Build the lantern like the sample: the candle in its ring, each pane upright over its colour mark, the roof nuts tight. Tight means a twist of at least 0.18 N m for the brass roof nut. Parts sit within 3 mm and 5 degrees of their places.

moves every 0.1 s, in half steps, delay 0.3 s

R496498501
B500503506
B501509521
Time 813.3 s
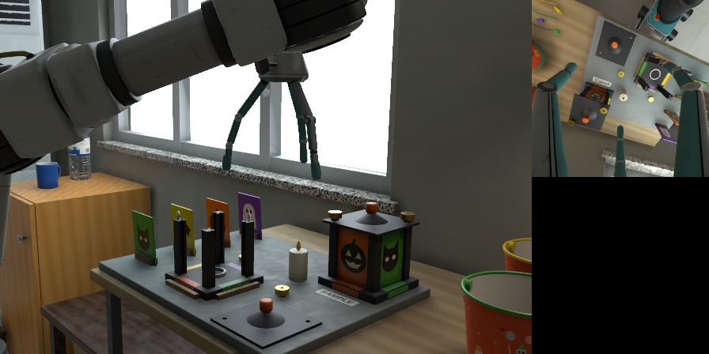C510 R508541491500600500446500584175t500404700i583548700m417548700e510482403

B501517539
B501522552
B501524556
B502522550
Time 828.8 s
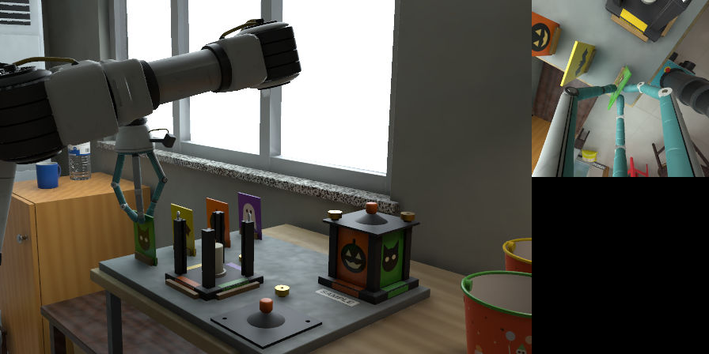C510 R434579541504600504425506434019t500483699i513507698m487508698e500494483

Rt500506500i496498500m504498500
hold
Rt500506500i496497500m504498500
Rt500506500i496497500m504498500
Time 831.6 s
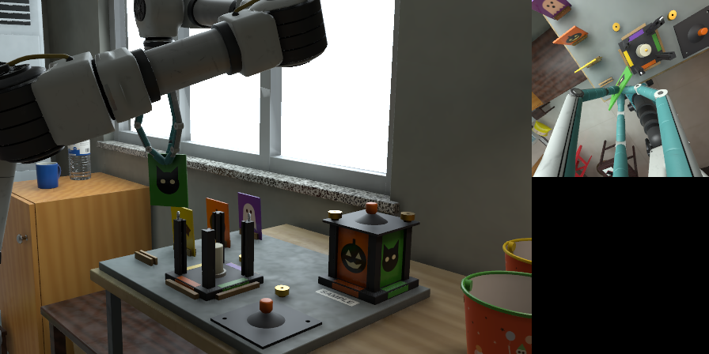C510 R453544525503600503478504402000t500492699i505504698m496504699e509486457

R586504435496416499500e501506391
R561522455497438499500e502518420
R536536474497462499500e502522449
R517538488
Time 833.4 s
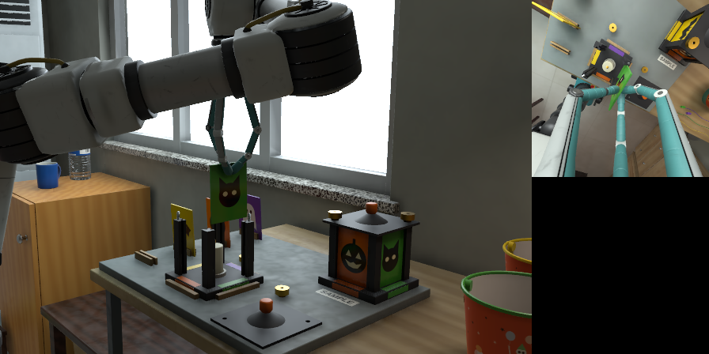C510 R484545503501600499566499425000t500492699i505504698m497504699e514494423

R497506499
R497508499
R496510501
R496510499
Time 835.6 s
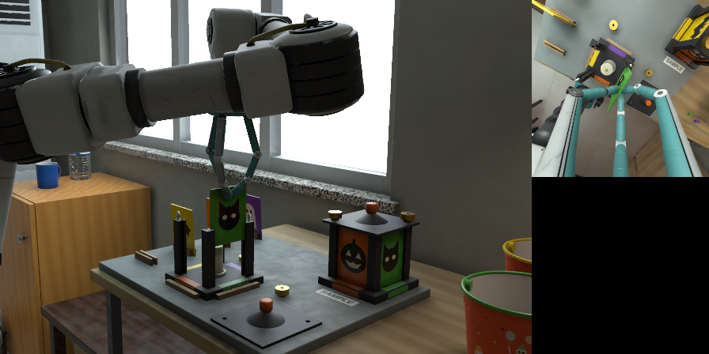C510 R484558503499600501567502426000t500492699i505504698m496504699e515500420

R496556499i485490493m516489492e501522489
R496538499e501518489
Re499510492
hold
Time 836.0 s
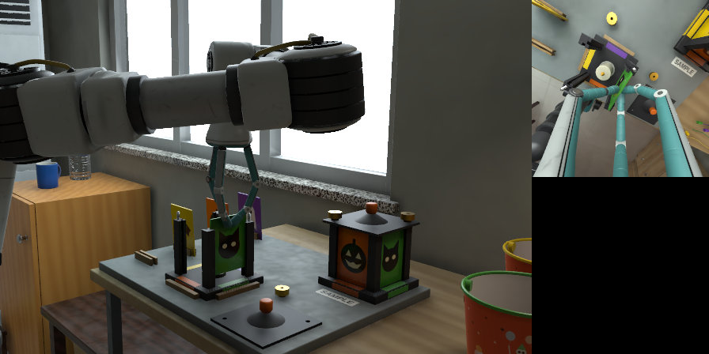C510 R484572503499600501567502426000t500492699i505504698m496504699e515505420

hold
hold
R498500501t500512496i488493495m512491494
Rt500504498i496497498m504497498
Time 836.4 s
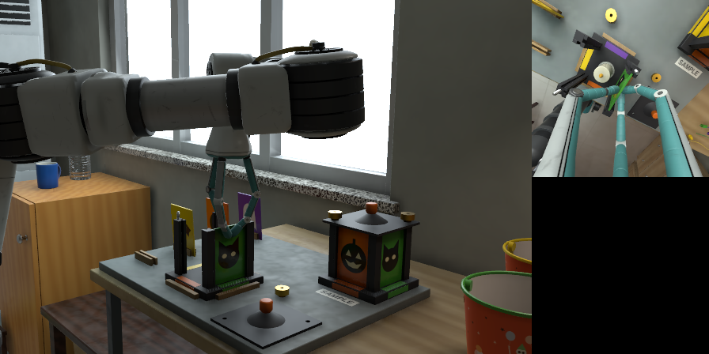C510 R483575503499600502567502426000t500492699i505504698m496504699e515507419

Rt500499500i501500500m499500500
Rt500499500i501500500m499500500
Rt500498500i502501500m499501500
Rt500498500i502501500m498501500
Rt500494500i506503500m493503500
Rt500493500i508504500m490504500
Ri507503501
hold
R496494501
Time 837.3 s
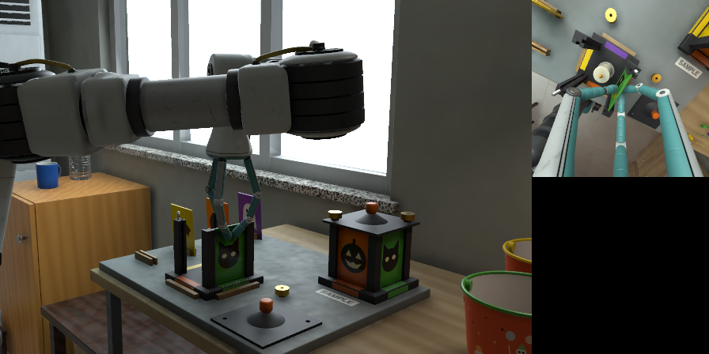C510 R484576503499600502567502426007t500489699i508506698m494506699e515507419

R496482501
R496468501
R495448504500498500500
R491436511500492500500
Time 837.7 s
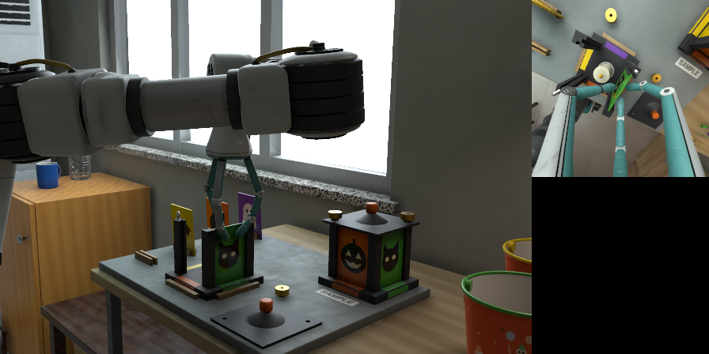C510 R484576503499600502567502426023t500482699i515509699m485509699e515507419

R479436534501472497500
R463450560501450497500e502472571
R444470594501422496500e501476613
R428486622500400494500e496482644
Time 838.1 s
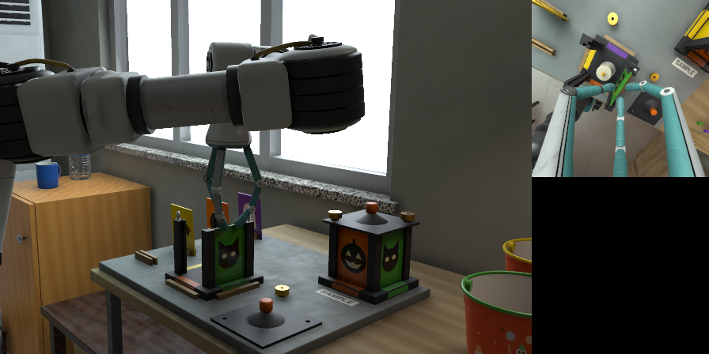C510 R483571503499600502567502426024t500482699i516509699m484510699e515505420

R414500645500380494500e485488669
R407510656501370491500
R406514658501368491500
R408516653501372491500
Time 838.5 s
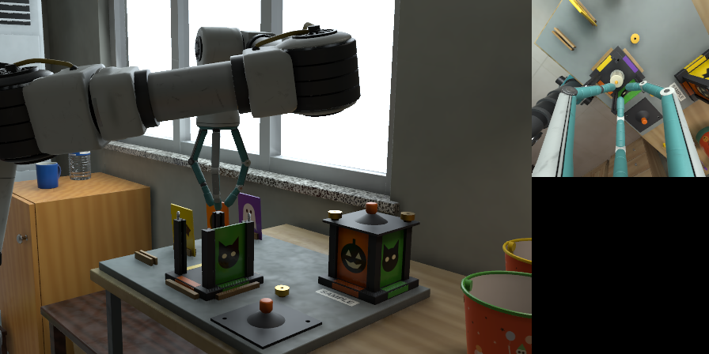C510 R477563516501600502589500454024t500482699i516509699m484510699e515500436

R419516633500388494500
R432516610500406494500
R450512579501430496500
R467512553501452496500
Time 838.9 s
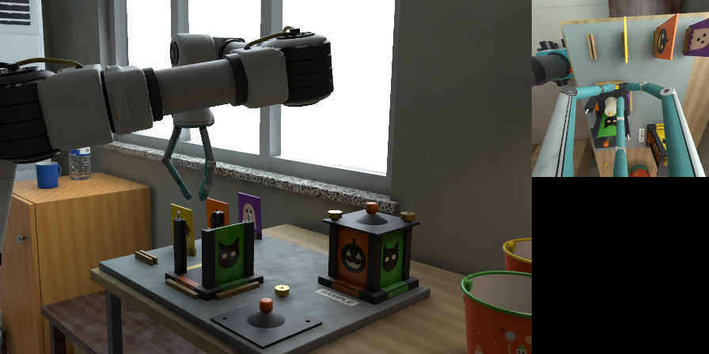C510 R463565540503600503597496523024t500482699i516509699m484510699e510500465

R481516531501472497500
R490520516
R496518506
R498510501
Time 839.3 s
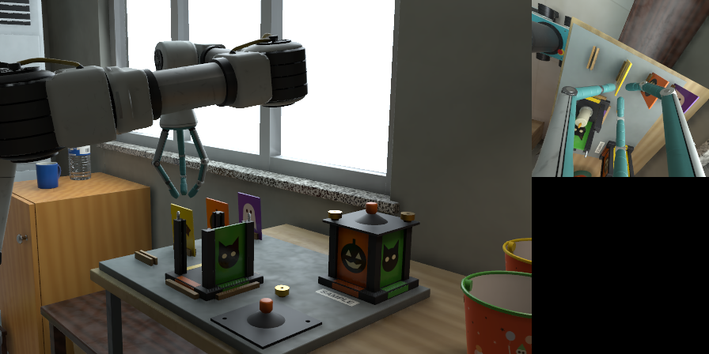C510 R454568556504600504578494562024t500482699i516509699m484510699e503501481

R497502499500500500500
hold
hold
R496514501
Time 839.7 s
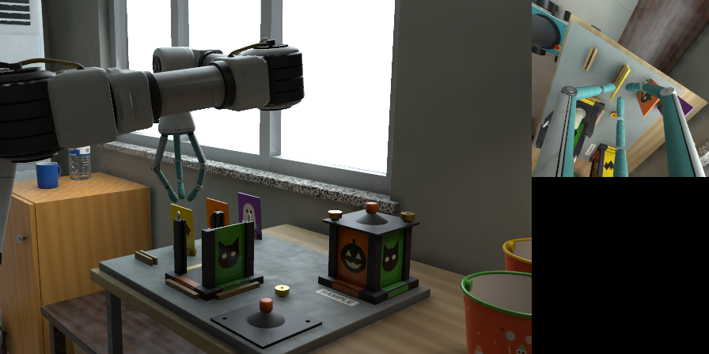C510 R454571558505600504574494567024t500482699i516509699m484510699e502503482

R497530503
R497544503
R499544503
R498532501500500500500
hold
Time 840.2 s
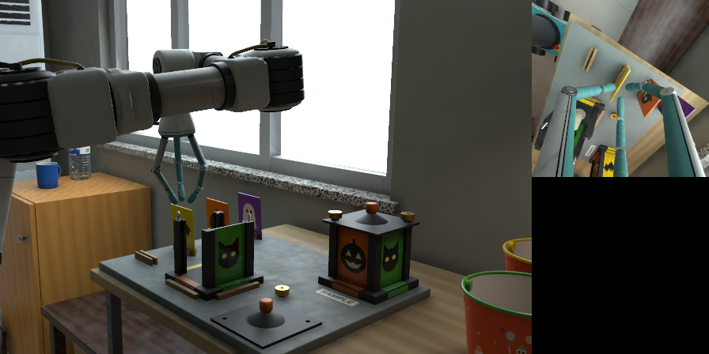C510 R454573558505600504574494567024t500482699i516509699m484510699e502504483

hold
hold
hold
Rt500501500i498499500m501499500
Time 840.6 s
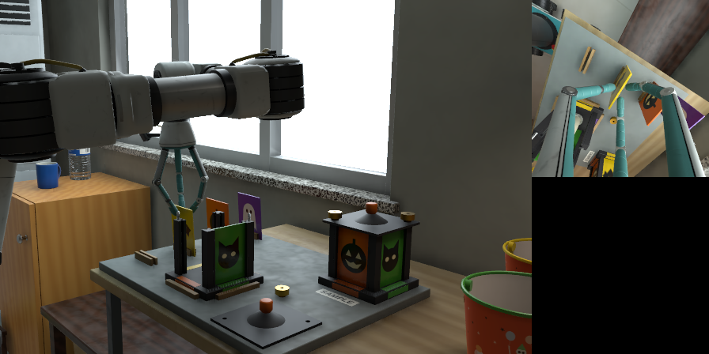C510 R454578558504600504574494567024t500482699i516509699m484510699e502507483

Rt500503500i496498500m503498500
R498498501
Rt500503500i496498500m503498500
Rt500503500i496497500m503498500
Rt500503500m503498500
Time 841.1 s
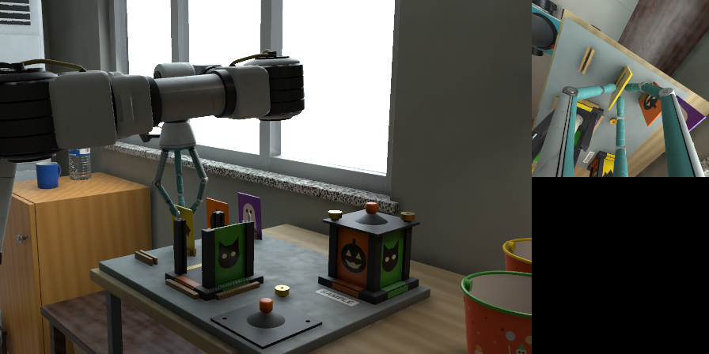C510 R454579558504600504574494567019t500484699i513508699m486508699e502507483

Rt500503500i496497500m503498500
Rt500503500i496498500m503498500
Rt500503500i496498500m503498500
Rt500499500i501500500m503498500
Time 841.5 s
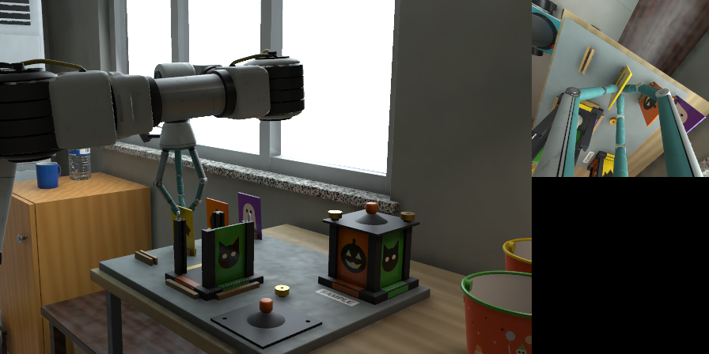C510 R454579558504600504574494567010t500488699i509505699m490506699e502507483

Ri501500500m503498500
Rm504498500
Rm504498500
Ri498499499m501499499
Rt500506498i491495496m507496496
